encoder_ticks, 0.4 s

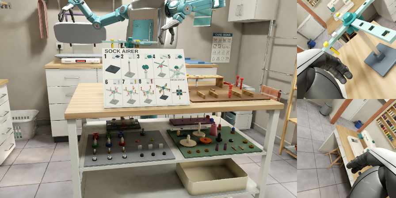R joints 21 68 26 97 70 -100 -3, 389 -551 1311, 0 0 -100, 100 0 0, 96, tips 15 -12 123, 21 106 124, 4 106 125. L joints 50 103 -61 132 91 -39 -5, 326 358 1172, 0 2 -100, -82 57 1, 43, tips 15 -17 124, 24 -75 125, 6 -76 125. Torso joints 499. Base. Camera 1560 1115 1208, -78 -56 -27, -59 81 2
2288,2820,2346,3151,2841,915,2012,96,15,-12,123,21,106,124,4,106,125,2612,3224,1354,3547,3084,1605,1990,43,15,-17,124,24,-75,125,6,-76,125,499,0,0,2048

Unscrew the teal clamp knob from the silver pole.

2288,2819,2347,3151,2841,915,2012,96,15,-12,123,21,106,124,4,106,125,2696,2974,1490,3415,3274,1291,1677,44,15,-18,124,24,-76,125,6,-76,125,499,0,0,2048
